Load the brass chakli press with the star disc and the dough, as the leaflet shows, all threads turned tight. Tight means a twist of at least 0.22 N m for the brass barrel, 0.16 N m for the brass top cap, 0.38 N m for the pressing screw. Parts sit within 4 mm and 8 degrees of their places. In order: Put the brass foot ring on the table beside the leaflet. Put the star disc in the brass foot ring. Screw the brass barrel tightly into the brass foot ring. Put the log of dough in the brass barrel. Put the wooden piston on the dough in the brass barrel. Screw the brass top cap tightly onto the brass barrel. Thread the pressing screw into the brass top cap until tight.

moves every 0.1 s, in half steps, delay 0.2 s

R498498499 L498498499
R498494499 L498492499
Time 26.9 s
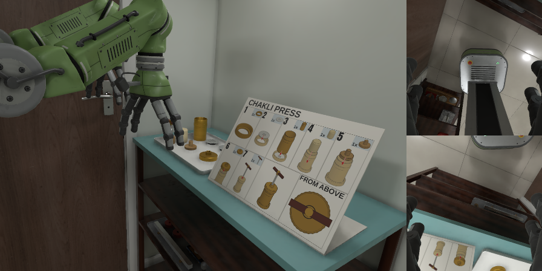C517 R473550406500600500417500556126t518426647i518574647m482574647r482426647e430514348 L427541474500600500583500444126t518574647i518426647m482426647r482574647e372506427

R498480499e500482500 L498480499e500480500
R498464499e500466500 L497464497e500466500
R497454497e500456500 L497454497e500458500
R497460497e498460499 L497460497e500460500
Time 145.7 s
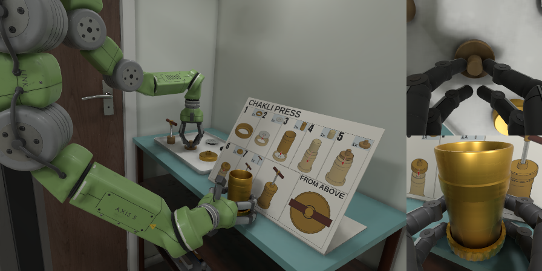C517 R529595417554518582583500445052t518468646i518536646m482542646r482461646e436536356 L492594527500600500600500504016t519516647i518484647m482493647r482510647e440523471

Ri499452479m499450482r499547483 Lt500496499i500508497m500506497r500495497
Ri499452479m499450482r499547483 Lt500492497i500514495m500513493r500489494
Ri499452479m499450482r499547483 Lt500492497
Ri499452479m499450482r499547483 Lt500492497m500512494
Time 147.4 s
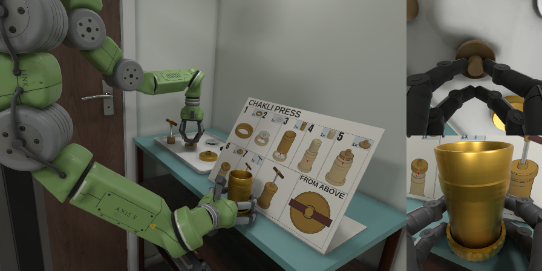C517 R529595417554518582583500445052t518468646i518536646m482542646r482461646e436536356 L493589526500600500600500506012t519515646i518486647m482496646r482507646e439522470

Ri499452479m499450482r499547483 L526438428500462500500
Ri499452479m499450482r499547483 L531446414499458501500
Ri499452479m499450482r499547483 L533454405499456501500
Ri499452479m499450482r499547483 L534460401500456500500
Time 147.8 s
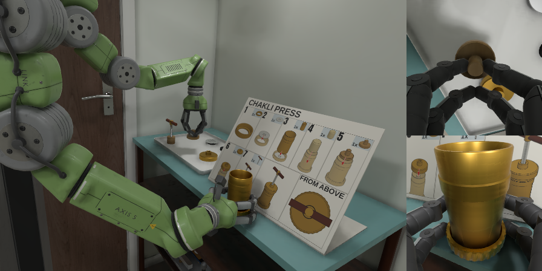C517 R529595417554518582583500445052t518468646i518536646m482542646r482461646e436536356 L497577515500600501596500528012t519515646i518487647m482496646r482507646e438520465

Ri499452479m499450482r499547483 L534464401499456499500
Ri499452479m499450482r499547483 L536468400497454500500t500488495
Ri499452479m499450482r499547483 L536472400497454500500
Ri499452479m499450482r499547483 L537474398497456500500
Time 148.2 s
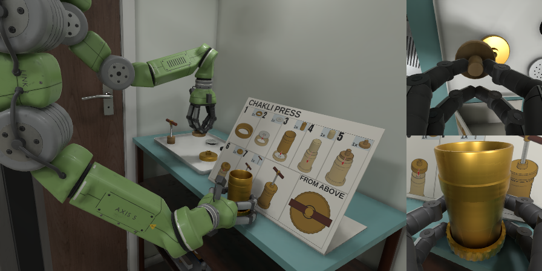C517 R529595416554518582583500445052t518468646i518536646m482542646r482461646e436536356 L504569495500600501582499557012t519515646i518487647m482496646r482507646e437520460

Ri499452479m499450482r499547483 L536476400497456500500
Ri499452479m499450482r499547483 L537478398499456499500
Ri499452479m499450482r499547483 L537480398500456500500
Ri499452479m499450482r499547483 L537480398500456500500
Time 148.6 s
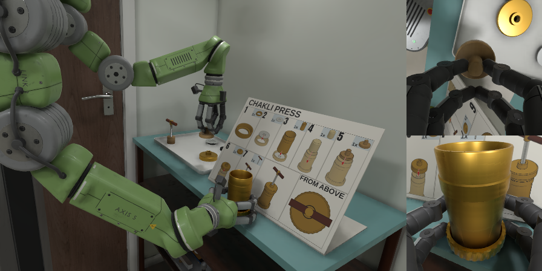C517 R529595417554518582583500445052t518468646i518536646m482542646r482461646e436536356 L512564474500600500559500581012t519515646i518487647m482496646r482507646e440520457

Ri499452479m499450482r499547483 L537484398497456500500
Ri499452479m499450482r499547483 L537486398497456500500
Ri499452479m499450482r499547483 L536488397499456499500
Ri499452479m499450482r498547483 L536490400499456499500
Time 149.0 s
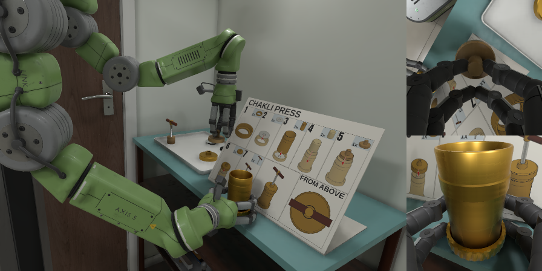C517 R529595416554518582583500445052t518468646i518536646m482542646r482461646e436536356 L521560452500600501531500595012t519515646i518487647m482496646r482507646e448520453

Ri498452479m499450482r498547483 L536496400499456499500
Ri498452478m499450481r498547482 L534500401499456499500
Ri498452478m498450481r498547482 L531506411499462499500
Ri498452479m498450482r498547483 L526514428499472499500
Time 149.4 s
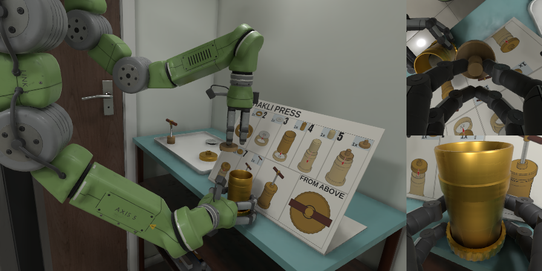C517 R529595416554518582583500445052t518468646i518536646m482542646r482461646e436536356 L529559431500600501499499600012t519515646i518487647m482496646r482507646e458520445

Ri498452479m498450482r498548483 L518520454499480499500
Ri498452479m498450482r498548483 L508524477499488499500
Ri498452479m498450482r498548483 L500520494
Ri498452479m498450481r498548482
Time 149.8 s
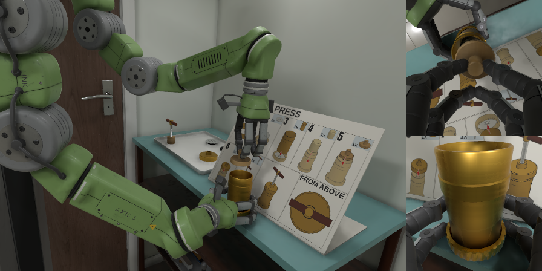C517 R529595416554518582583500445052t518468646i518535646m482542646r482461646e436536356 L534563417500600501480499598012t519515646i518487647m482496646r482507646e463520440

Ri498452479m498450481r498548482 L497500503499500499500
Ri498452479m498450482r498547483
Ri498452479m498450482r498547483
Ri498452479m498450482r498548483
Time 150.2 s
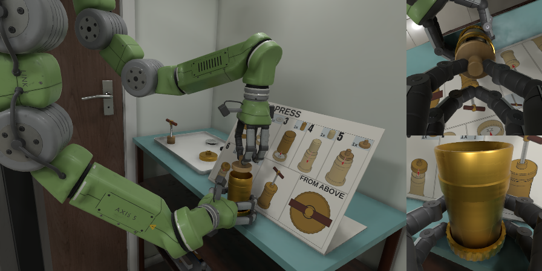C517 R529595416554518582583500445052t518468646i518535646m482542646r482461646e436536356 L534565417500600500479500598012t519515646i518487647m482496646r482507646e463521441

Ri498452479m498450481r498548482
Ri498452479m498450481r498548482 L497500503
Ri498452479m498450481r498548482
Ri498452479m498450482r498547483
Ri498452479m498450481r498547482
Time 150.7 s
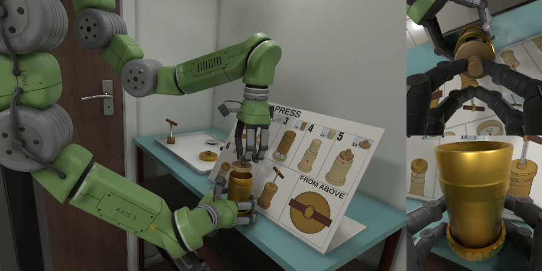C517 R529595416554518582584500445052t518468646i518535646m482542646r482461646e436536356 L534565418500600500479500598012t519515646i518487647m482496646r482507646e462521441

Ri498452479m498450481r498548482
Ri498452479m498450481r498548482
Ri498452479m498450481r498548482 L499508499
Ri498452479m498450481r498547482 L500520497
Ri498452479m498450481r498547482 L500528497
Ri498452479m498450481r498548482 L499530499
Ri498452479m498450481r498548482 L497524500
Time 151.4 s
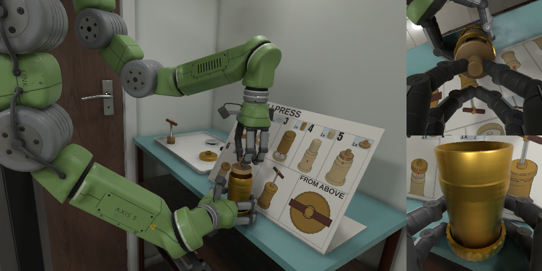C517 R529595416554518582583500445052t518468646i518535646m482542646r482461646e436536356 L534568417500600500479500598012t519515646i518487647m482496646r482507646e462522441

Ri498452479m498450481r498548482 L497518500
Ri498452479m498450481r498548482 L497510500
Ri498452479m498450481r498547482
Ri498452479m498450481r498547482
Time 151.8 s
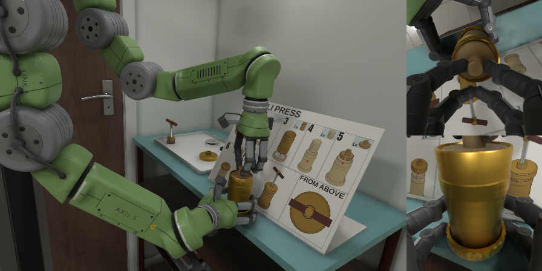C517 R529595416554518582583500445052t518468646i518535646m482542646r482461646e436536356 L534573417500600500479500598012t519515646i518487647m482496646r482507646e462523441

Ri498452479m498450481r498548482 Li500516494
Ri498452479m498450481r498548482 Lt500491496i500512495m500512494r500488494
Ri498452479m498450481r498548482 Lt500497499i500504499m500504499r500496499
Ri498452479m498450481r498548482 L497496500t500501500i500499500m500499500r500501500
Ri498452479m498450481r498548482 Lt500502500m500499500r500501500
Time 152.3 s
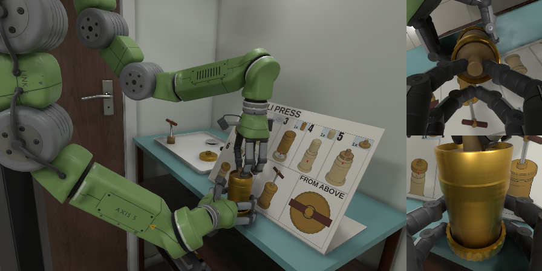C517 R529595416554518582583500445052t518468646i518535646m482542646r482461646e436536356 L534573417500600500479500598013t519515646i518486647m482496646r482507646e461523441

Ri498452479m498450481r498548482 L499492501t500502500i500499500m500498500r500502500
Ri498452479m498450481r498547482 L499480501t500502500i500498500r500502500
Ri498452478m498450481r498547482 L496464502t500505500i500495500m500493500r500507500
Ri498452478m498450481r498548482 L483448509t500511500i500490500m500482500r500515500
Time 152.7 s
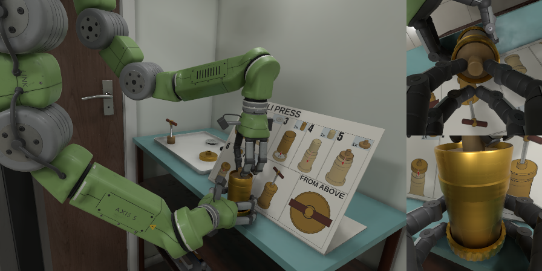C517 R529595416554518582583500445052t518468646i518535646m482542646r482461646e436536356 L534572417500600500479500598017t519518646i518485647m482494647r482509647e462522441

Ri498452479m498450481r498548482 L468438522500498500500t500515500i500486499m500477500r500519500
Ri498452479m498450481r498548482e501502501 L457446553500496500500t500517500i500483499m500476500r500521500e467486524
Ri498452479m498450481r498548482e499502501 L452462578500494503500t500517500i500482500m500479500r500520500e455480534
Ri498452479m498450481r498548482e500502500 L451480597500494503500t500513500i500485500m500484500r500516500e448478539
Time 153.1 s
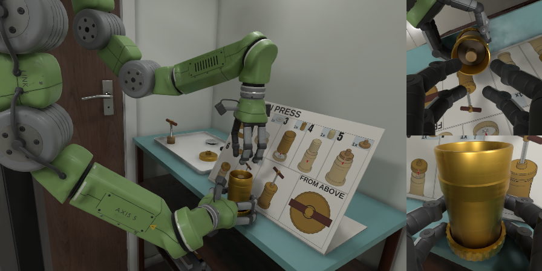C517 R529595416554518582584500445052t518468646i518535646m482542646r482461646e436536356 L530561420501600500478501598042t519531647i518473647m482476647r482525647e458521444

Ri498452478m498450481r498548482e500500500 L457492602501494501500t500506500i500491500e448482536
Ri498452478m498450481r498548482 L462502606501494501500t500501500e452492532
Ri498452479m498450481r498547482 L466510605501496501500t500499500e460502528
Ri498452479m498450481r498548482 L467516603501496501500e464506524
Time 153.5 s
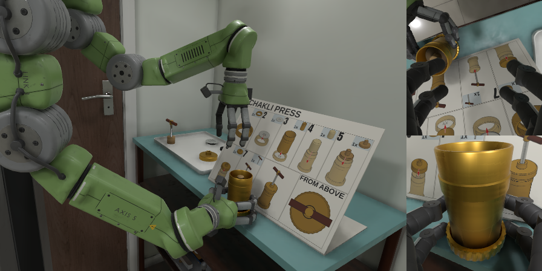C517 R529595416554518582584500445052t518468646i518535646m482542646r482461646e436536356 L521557440501600499474501596072t519545647i518457647m482457647r482543647e447518451

Ri498452479m498450481r498548482 L470520603501494501500e471508520
Ri498452479m498450481r498548482 L472524604501494501500e477510519
Ri498452479m498450481r498548482 L473530603501494501500e482510516
Ri498452479m498450481r498548482 L477532601503494500500e488508516
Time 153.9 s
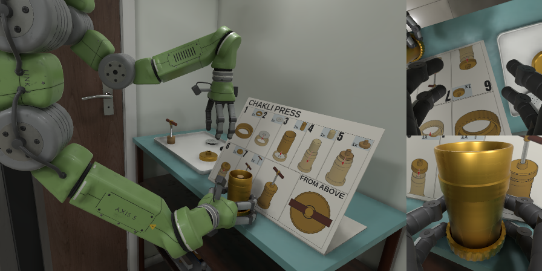C517 R529595416554518582584500445052t518468646i518535646m482542646r482461646e436536356 L515561462500600499470501595072t519545647i518456647m482456647r482544647e440519456

Ri498452478m498450481r498548482 L478536600
Ri498452478m498450481r498548482 L483542598503496500500
Ri498452479m498450481r498548482 L485548595503494500500
Ri498452479m498450481r498548482 L491556590503494500500
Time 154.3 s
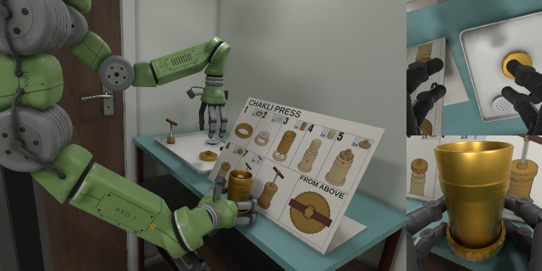C517 R529595416554518582584500445052t518468646i518535646m482542646r482461646e436536356 L510568484500600499467501594072t519545647i518456647m482456647r482544647e439521460

Ri498452479m498450481r498548482 L499560581501494499500
Ri498452478m498450481r498548482 L507562561
Ri498452478m498450481r498548482 L511558538503496500500
Ri498452478m498450481r498548482 L508546518503498500500
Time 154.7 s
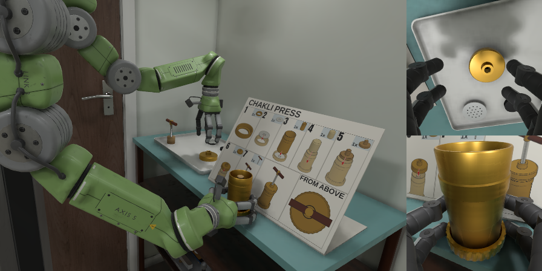C517 R529595416554518582583500445052t518468646i518535646m482542646r482461646e436536356 L509580502500600499463501593072t519545647i518456647m482456647r482544647e443524465

Ri498452479m498450481r498548482 L504532504
Ri498452479m498450481r498548482 L501516499
Ri498452478m498450481r498548482
Ri498452478m498450481r498548482 L499500499
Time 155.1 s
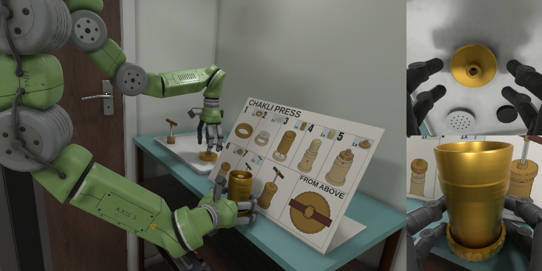C517 R529595417554518582583500445052t518468646i518535646m482542646r482461646e436536356 L511589506500600500462500593072t519545647i518456647m482456647r482544647e445525466

Ri498452478m498450481r498548482
Ri498452479m498450481r498548482 L499502499
Ri498452479m498450481r498548482 L499512499
Ri498452478m498450481r498548482 L497524497
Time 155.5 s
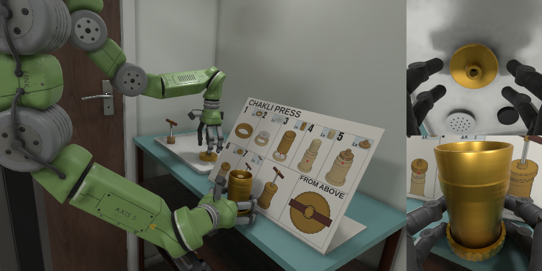C517 R529595417554518582584500445052t518468646i518535646m482542646r482461646e436536356 L511589506500600500462500593072t519545647i518456647m482456647r482544647e445525466

Ri498452478m498450481r498548482 L497530497
Ri498452478m498450481r498548482 L499528499
Ri498452479m498450481r498548482 L500522500
Ri498452479m498450481r498548482 L499518499
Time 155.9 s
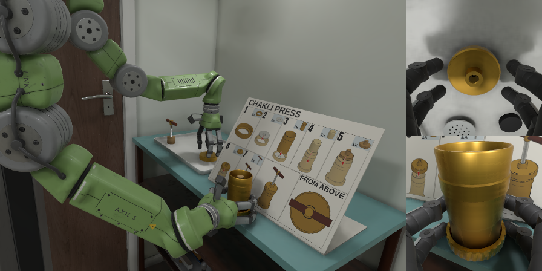C517 R529595417554518582583500445052t518468646i518535646m482542646r482461646e436536356 L511595506500600500462500593072t519545647i518456647m482456647r482544647e445526466

Ri498452478m498450481r498548482 L497510497
Ri498452478m498450481r498548482
Ri498452478m498450481r498548482
Ri498452479m498450481r498548482
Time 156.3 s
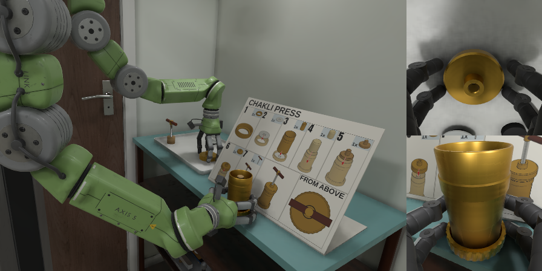C517 R529595417554518582583500445052t518468646i518535646m482542646r482461646e436536356 L511598506500600500462500593072t519545647i518456647m482456647r482544647e445527466

Ri498452479m498450481r498548482
Ri498452478m498450481r498548482
Ri498452478m498450481r498548482
Ri498452478m498450481r498548482 L500498497
Ri498452479m498450481r498548482
Ri498452478m498450481r498548482
Ri498452478m498450481r498548482
Ri498452478m498450481r498548482
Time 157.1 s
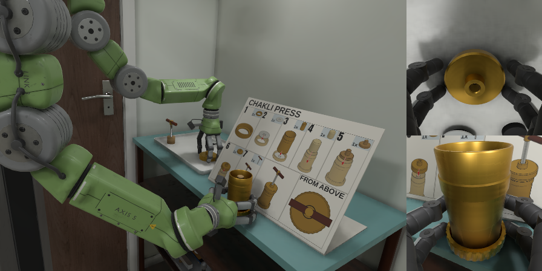C517 R529595417554518582583500445052t518468646i518535646m482542646r482461646e436536356 L511598505500600500462500593072t519545647i518456647m482456647r482544647e445527466

Ri498452478m498450481r498548482 Lt500495500i500505500m500504500r500495500
Ri498452478m498450481r498548482
Ri498452478m498450481r498548482 Lt500495500i500505500m500505500r500495500
Ri498452478m498450481r498548482 Lt500495500i500505500m500505500r500495500
Ri498452478m498450481r498548482 Lt500495500i500505500m500505500r500495500
Ri498452478m498450481r498548482 Lt500495500i500500499m500505500r500500499
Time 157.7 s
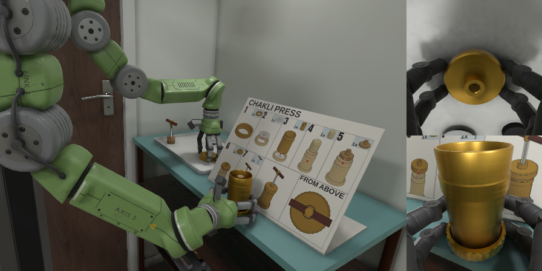C517 R529595417554518582583500445052t518468646i518535646m482542646r482461646e436536356 L511598506500600500462500593061t519538647i518461647m482461647r482539647e445527466

Ri498452478m498450481r498548482 Lt500497499i500506499m500506499r500495499
Ri498452478m498450481r498548482 Lt500492499i500514498m500514498r500486498
Ri498452478m498450481r498548482 Lt500486497i500522496m500521495r500478496
Ri498452478m498450481r498548482 Li500522496m500521495
Ri498452478m498450481r498548482 L499492499t499486497i500521496r500479496
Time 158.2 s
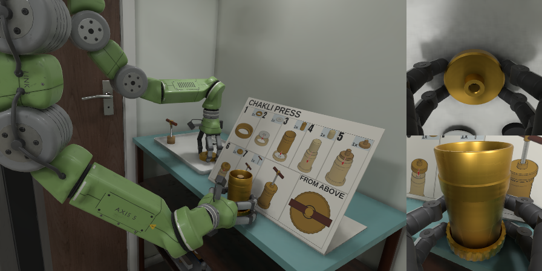C517 R529595417554518582583500445052t518468646i518535646m482542646r482461646e436536356 L511598505500600500462500593057t519536647i518463646m482464647r482537646e445527466

Ri498452478m498450481r498548482 L499482499
Ri498452478m498450481r498548482 L497468497500496500500
Ri498452478m498450481r498548482 L491456495500492500500
Ri498452478m498450481r498548482 L488438483500486500500
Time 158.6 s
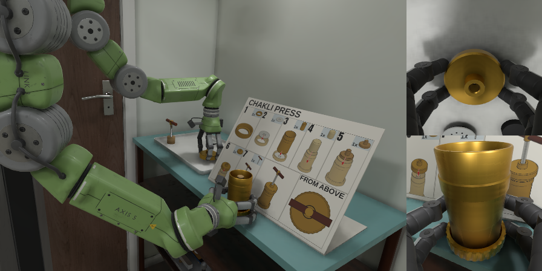C517 R529595417554518582583500445052t518468646i518535646m482542646r482461646e436536356 L511595505500600500461500592057t519536646i518464646m482464646r482537646e444526466

Ri498452478m498450481r498548482 L486424468500476500500
Ri498452478m498450481r498548482 L490416449500470500500
Ri498452478m498450481r498548482 L492420432500466500500
Ri498452478m498450481r498548482 L498428419499464501500
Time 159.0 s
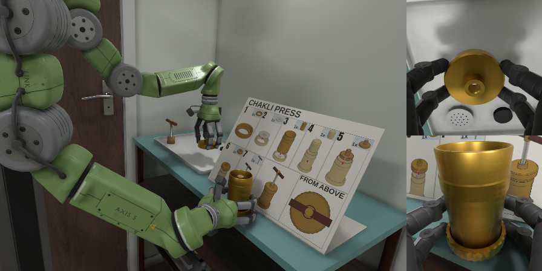C517 R529595417554518582583500445052t518468646i518535646m482542646r482461646e436536356 L508580500501600500447500585057t519536646i518464646m482464646r482537646e440525463

Ri498452478m498450481r498548482 L504436411499462501500
Ri498452478m498450481r498548482 L509444405499462501500
Ri498452478m498450481r498548482 L512452399499462501500
Ri498452478m498450481r498548482 L514458399499464501500
